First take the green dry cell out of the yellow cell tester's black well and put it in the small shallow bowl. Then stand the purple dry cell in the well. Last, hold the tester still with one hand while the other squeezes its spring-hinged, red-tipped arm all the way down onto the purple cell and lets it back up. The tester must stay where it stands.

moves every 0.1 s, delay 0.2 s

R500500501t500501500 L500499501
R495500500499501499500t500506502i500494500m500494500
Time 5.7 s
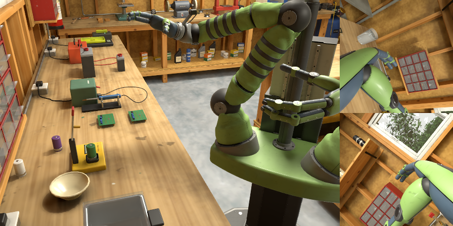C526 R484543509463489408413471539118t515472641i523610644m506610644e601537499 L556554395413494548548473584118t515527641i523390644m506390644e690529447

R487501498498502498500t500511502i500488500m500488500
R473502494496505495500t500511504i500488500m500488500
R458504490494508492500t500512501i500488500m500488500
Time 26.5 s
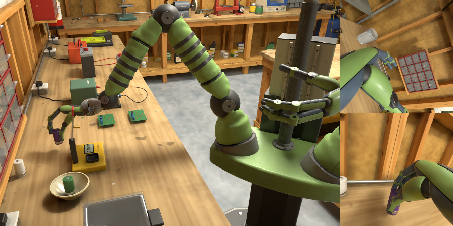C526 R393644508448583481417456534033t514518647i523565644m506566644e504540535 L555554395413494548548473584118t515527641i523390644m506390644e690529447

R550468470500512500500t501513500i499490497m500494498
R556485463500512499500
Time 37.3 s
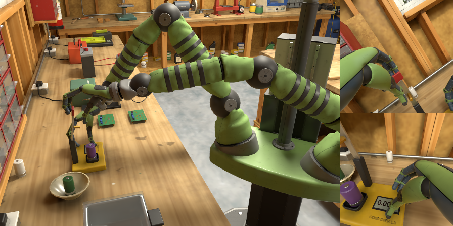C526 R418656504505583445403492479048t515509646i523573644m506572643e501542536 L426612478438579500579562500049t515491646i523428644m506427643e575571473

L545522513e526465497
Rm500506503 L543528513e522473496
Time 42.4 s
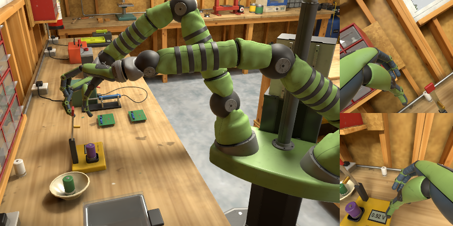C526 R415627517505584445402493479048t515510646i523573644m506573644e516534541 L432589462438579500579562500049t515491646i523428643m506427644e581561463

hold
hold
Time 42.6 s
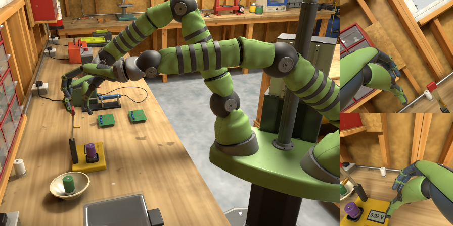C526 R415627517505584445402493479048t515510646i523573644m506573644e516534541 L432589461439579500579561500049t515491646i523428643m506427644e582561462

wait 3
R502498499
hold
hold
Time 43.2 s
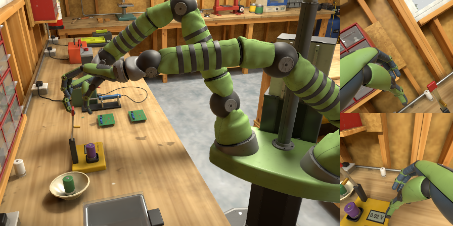C526 R415627517505584445402493479048t515510646i523573644m506573644e516534541 L432589461439579500579561500049t515491646i523428643m506427644e582561462

R501499500
R501499500
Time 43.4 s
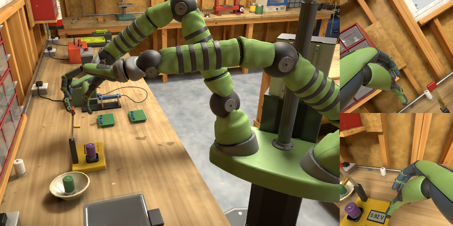C526 R415627517505584445402493479048t515510646i523573644m506573644e516534541 L432589461439579500579561500049t515491646i523428643m506427644e582561462

hold
hold
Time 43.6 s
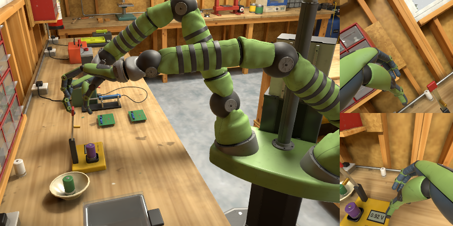C526 R415627517505584445402493479048t515510646i523573644m506573644e516534541 L432589461439579500579561500049t515491646i523428643m506427644e582561462

hold
hold
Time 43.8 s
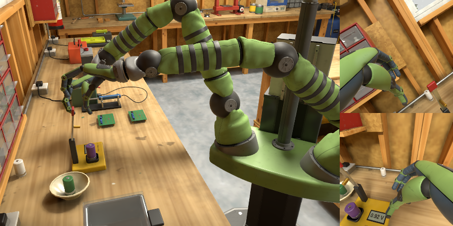C526 R415627517505584445402493479048t515510646i523573644m506573644e516534541 L432589461439579500579561500049t515491646i523428643m506427644e582561462

hold
hold
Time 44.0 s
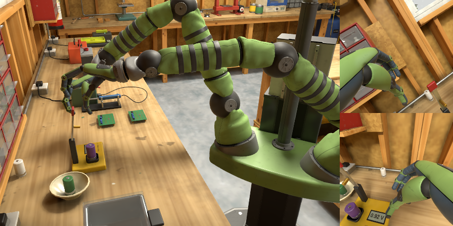C526 R415627517505584445402493479048t515510646i523573644m506573644e516534541 L432589461439579500579561500049t515491646i523428643m506427644e582561462

done
